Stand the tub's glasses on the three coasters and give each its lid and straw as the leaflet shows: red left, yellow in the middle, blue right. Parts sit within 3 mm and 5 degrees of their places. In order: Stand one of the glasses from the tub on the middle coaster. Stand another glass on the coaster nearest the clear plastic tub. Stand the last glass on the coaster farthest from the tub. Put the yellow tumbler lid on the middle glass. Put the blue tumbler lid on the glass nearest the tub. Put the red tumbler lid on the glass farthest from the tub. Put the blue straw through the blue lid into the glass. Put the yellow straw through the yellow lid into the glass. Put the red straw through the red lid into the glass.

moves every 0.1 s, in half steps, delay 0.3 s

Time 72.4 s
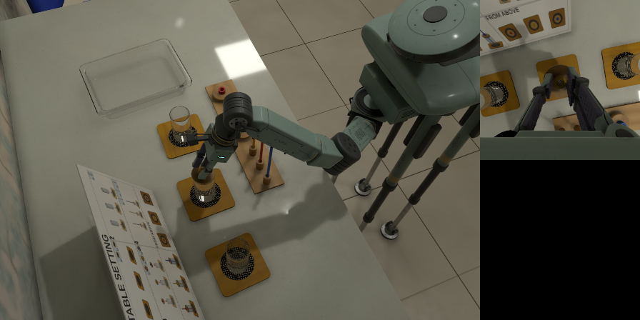C559 R481760401462592493484501599028e575760412

R500494500
R500482500
R505472506
R509468518
R514472537498502501500
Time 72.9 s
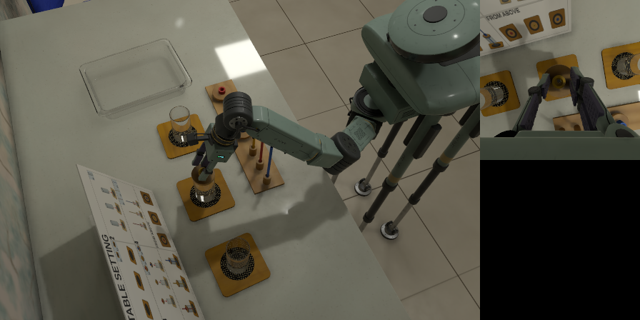C559 R481759401462592493484501599035e574760413

R519484556497504502500
R523494572497506502500e523506481
R527500587498506504500e522508479
R530506592498506504504e519506481
R535512596498508501500
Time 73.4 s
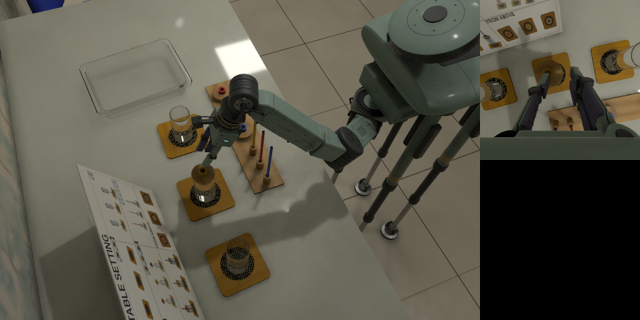C559 R484753410461592492485502599035e576756414

R537518594500508500500
R539524590502508499500
R544530587502508499500
R548536582503508498500
R551542572504508495500
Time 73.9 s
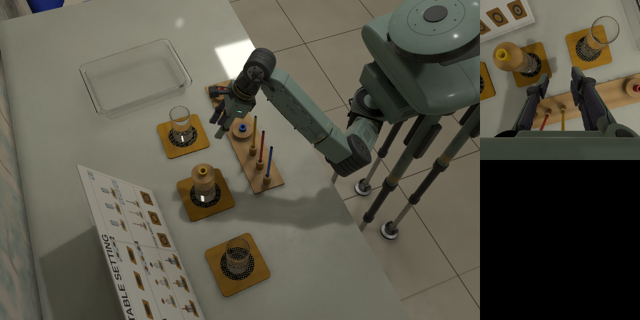C559 R493756435458590492491504600039e581758410

R551550556505506494500
R544554540507506492500
R534556522507506492500
R520542510
R510522503503502498500
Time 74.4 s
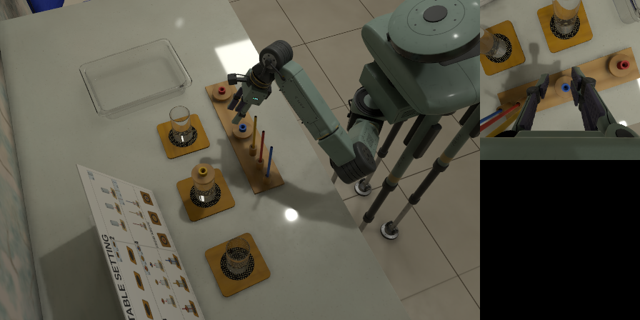C559 R506767454460591497498502600039e585761406

hold
hold
hold
R501518502498500501500e498514494
R501534502500498503500
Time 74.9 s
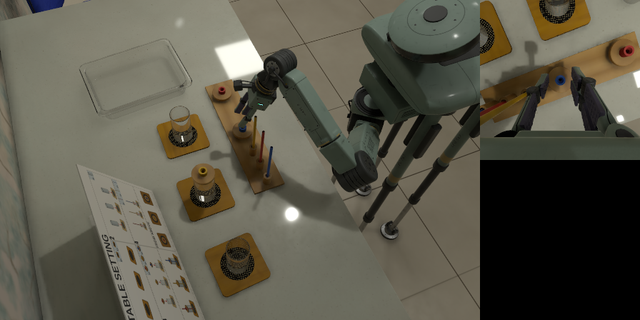C559 R510774456462592500500500600039e587766402

R501540502
R500538500500498503500
R500534500
R500524500501500502500
R500514500
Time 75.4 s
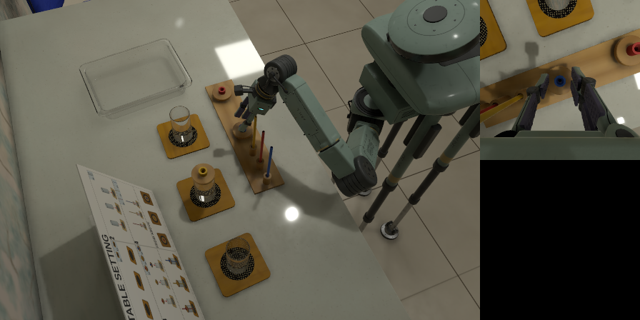C559 R510781456461592500499500600039e587770400

hold
hold
R500500500500500500460
hold
hold
hold
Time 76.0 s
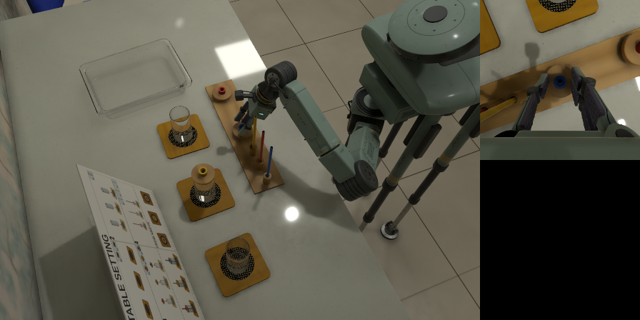C559 R510785456459591500499500600039e588773398

hold
hold
hold
hold
hold
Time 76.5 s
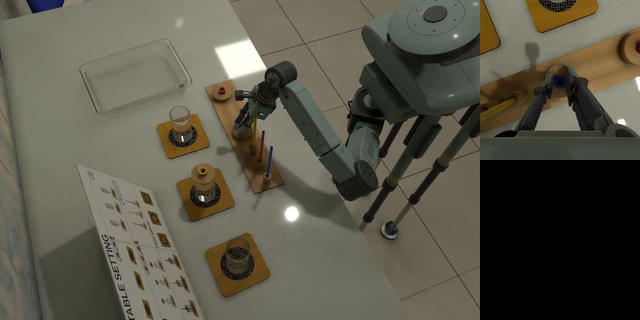C559 R510785456459591500499500600022e588773398

hold
R498480501
R494460499
R482444499503498500500
R462436498
R439434498504496502500
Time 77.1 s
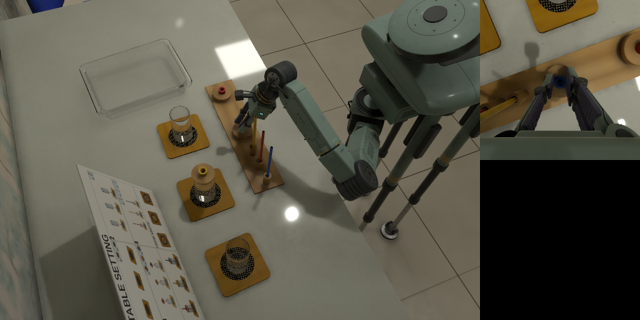C559 R509784456459591500499500600021e588772399

R424436498505494504500
R414438498504494505500
R414442501499492506500
R415446503495490506500e446466565
R421452501493490508500
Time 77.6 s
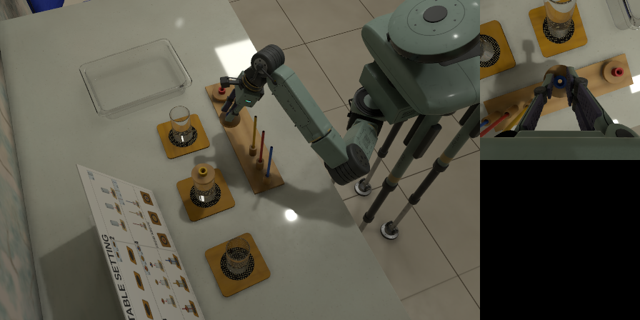C559 R497767456459591502496496600021e580763407

R428464501495492506500
R440476499495494506500
R464490499495496504500e477498527
R487498499497498502500
hold
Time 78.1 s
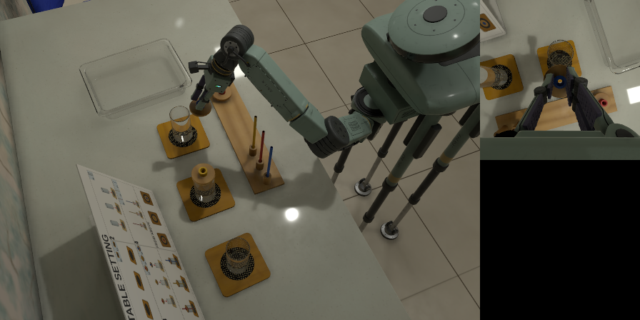C559 R476754456457590497489498599021e566754424

R500500500
R497500500
R482502499502500499500
R465504496502500496500
R456508495501500494500
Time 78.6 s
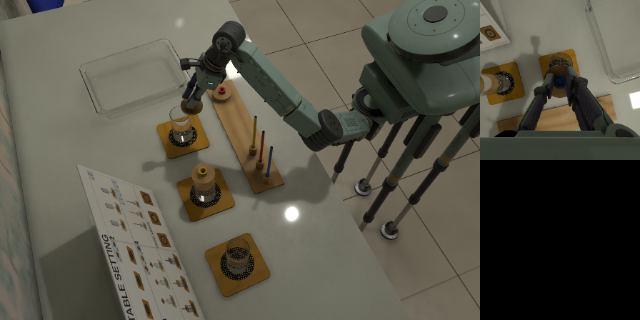C559 R472753455455589494487500599021e563753427

R462512496501500494500
R475516496
R485520496
R493520498500498500500
R497516500
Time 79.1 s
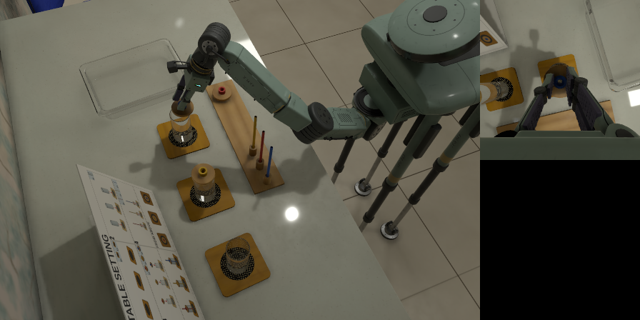C559 R464754455459591495487499599021e557754435

R500514500
R500514500
R500510500
hold
hold
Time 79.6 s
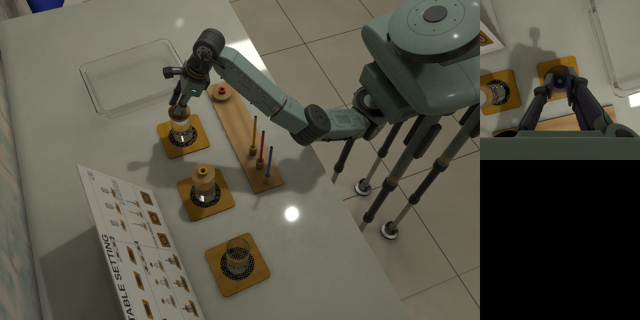C559 R462759454459591495486499599021e556756433

hold
R500502500500500500514
hold
hold
hold
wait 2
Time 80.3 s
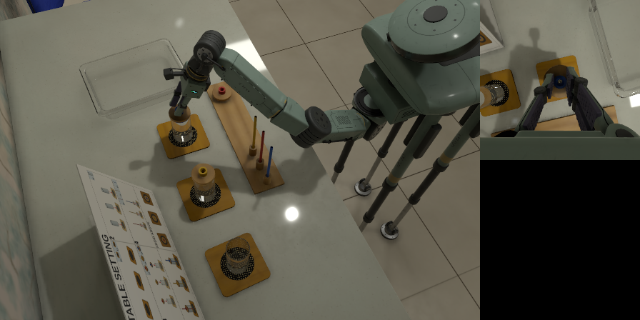C559 R462760454459591495486499599021e556757432

hold
hold
R500492500
R503476500
R510466507
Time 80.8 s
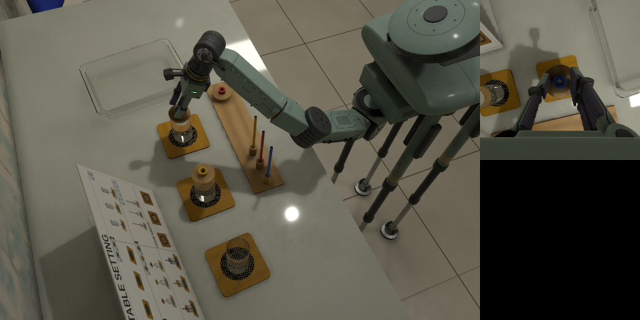C559 R462760454459591495486499599035e556757432

R524470519498500504500
R539486536498498507500
R550510550497498510500e526510454
R557528565497498512504e520522450
R563538573498498511500e519520459
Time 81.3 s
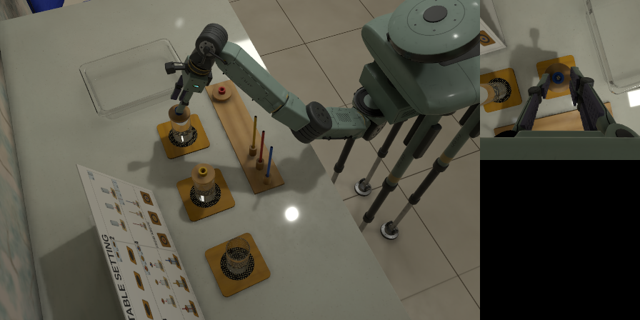C559 R464755456458591495486500599035e557754434

R566542580499498508500e515512474
R564544584499498506500e508504487
R558544582501498502500e497500500
R554542580e490498510
R545540571504498495500
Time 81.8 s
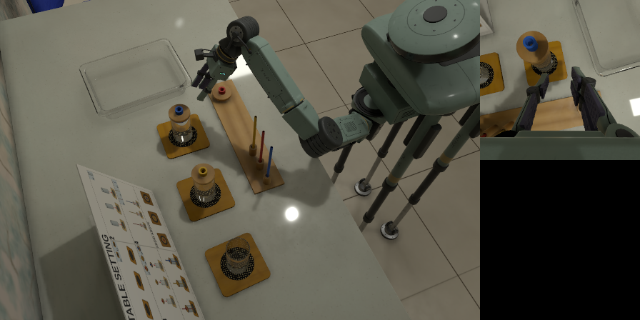C559 R479761473449585491484501599039e564757424

R535540561502498493500
R520532537502500493500
R509516518
R502504503
hold
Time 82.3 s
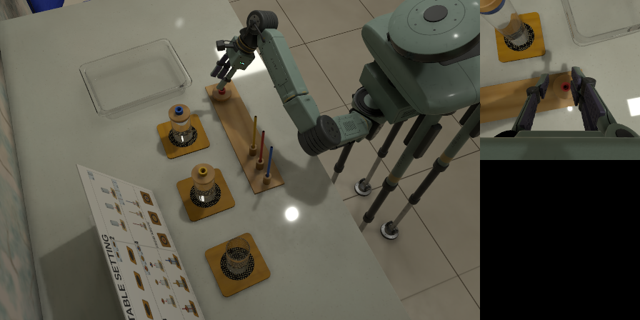C559 R492772493450586490482501598039e562756426

hold
R500516500
R498532501502498499500
R498540501
R498536501
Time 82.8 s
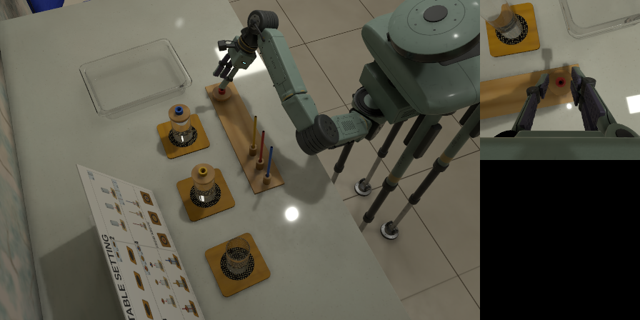C559 R493774495451587491482500598039e561757426

R500530500500498500500
R499524498
R500514500
R500506500
hold
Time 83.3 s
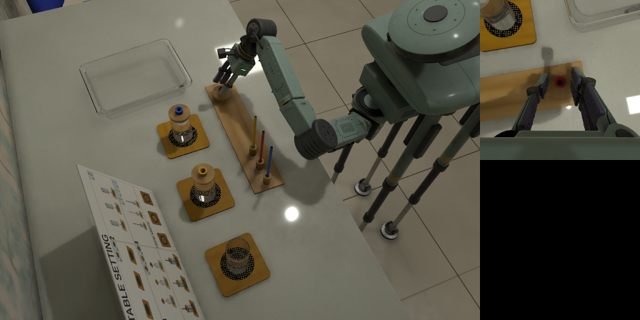C559 R493782495451587491481499598039e560760424

R500500500499500498460
hold
R500498500500500500500
hold
R500500500
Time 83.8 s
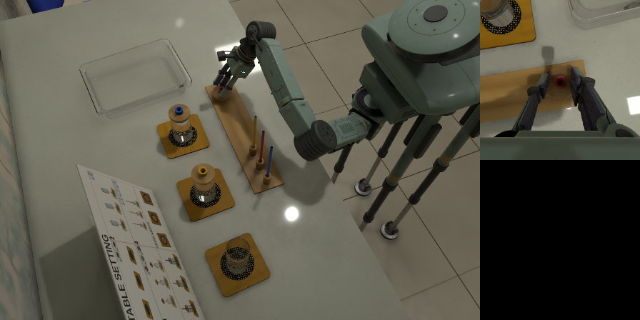C559 R493785495452587491481500598035e560760424

hold
hold
hold
R500480497
R498458491
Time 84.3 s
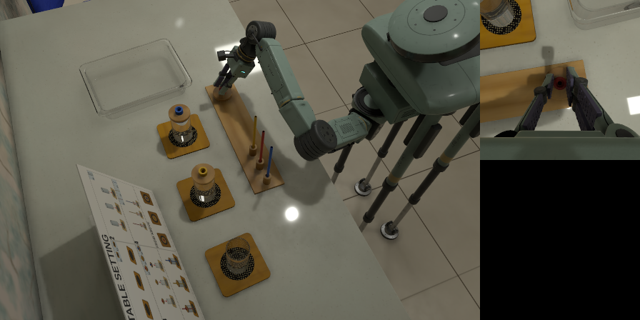C559 R493785495452587491481500598021e560760424

R500446470500496500500
R501442447498492501500
R502440424500488503500e532490479
R502446409500486503500e534496472
R503452396497486502500e541498465
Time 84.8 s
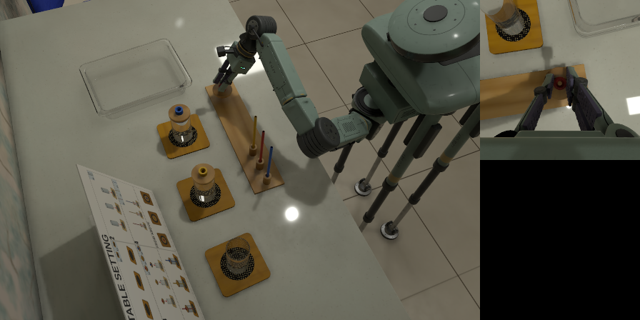C559 R493776491452587490479500598021e562758424

R505458395497488502500e542498466
R507462395498488501500e544502465
R509466391498488501500e544504468
R509470391498488501500e542506469
R509472391498488501500
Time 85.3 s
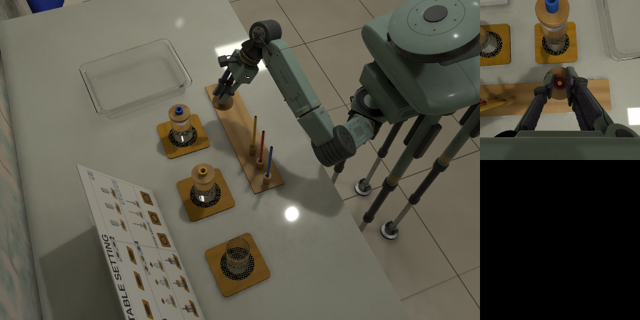C559 R494763466452586484468500595021e572757417

R513474389498488501500
R514478391498488501500
R514480391498488501500
R514482388498488501500
R515486392498488501500e529510481
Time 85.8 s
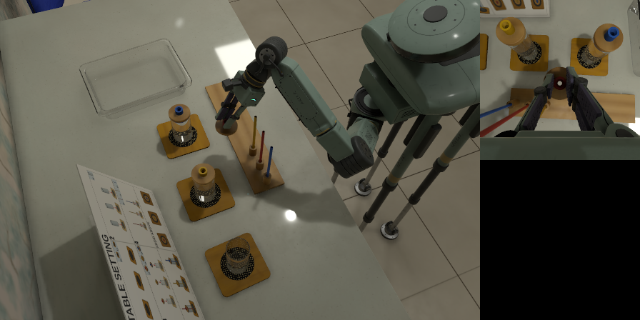C559 R498755437453586478458500591021e583758409

R517486391498486501500
R517488388498486501500
R518490390500488500500
R519494391500488500500
R519496391498486501500
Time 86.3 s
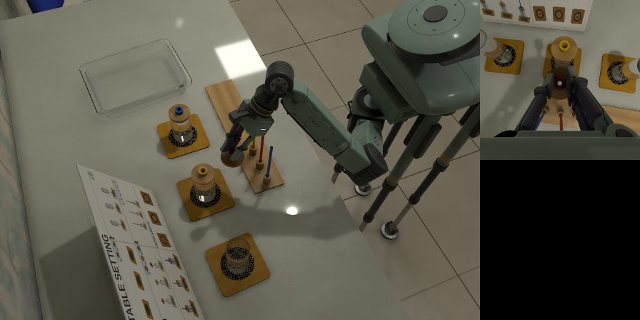C559 R502751407455585473448500586021e592760403

R521498393498486501500
R522500392500486500500
R521502393500484500500
R518506403500484500500e493504500
R512508419497486500500
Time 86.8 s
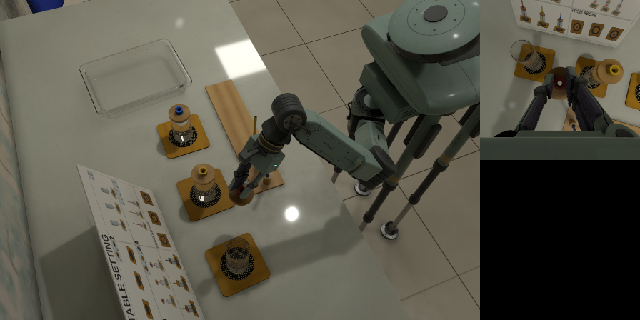C559 R508750378459585468439500579021e598760402

R506512434497488500500
R502506462498492501500
R499502488500496500500
hold
hold
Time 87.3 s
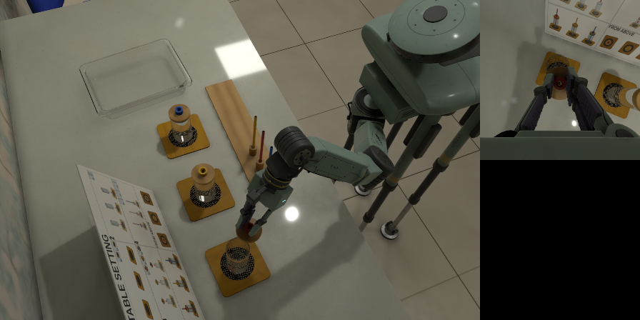C559 R511752355463586464429500571021e596761402

hold
hold
R486500488
R473502473503500498500
R469508468
R473512473502500496500
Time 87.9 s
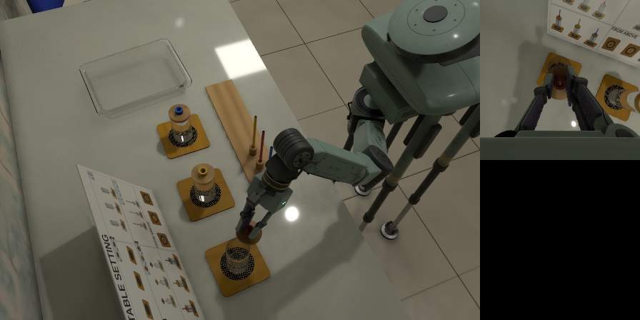C559 R511752355464586463429500570021e596761402

R481516481
R487520489500500497500
R495520494
R499516498
R501516502
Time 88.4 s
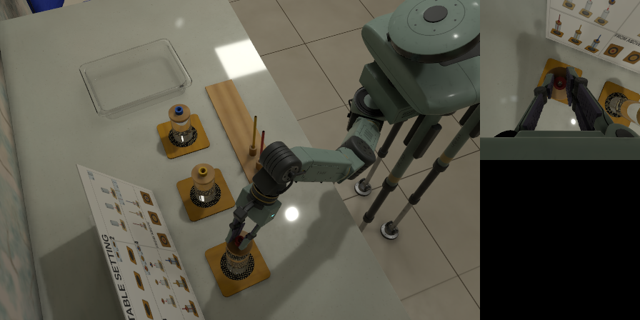C559 R505755348466588466429499570021e584758408

R500514500
R500510500
hold
hold
hold
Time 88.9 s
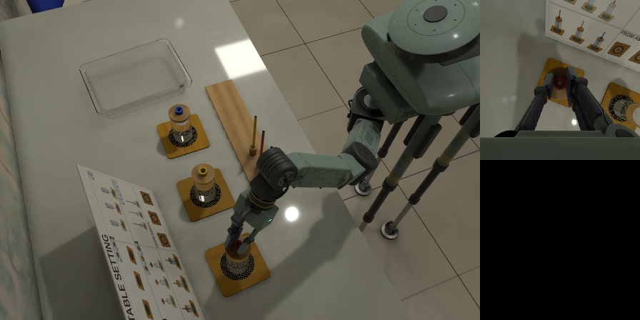C559 R504759347466588466429500570021e586762405

R500500500500500500514
hold
hold
hold
R500498500
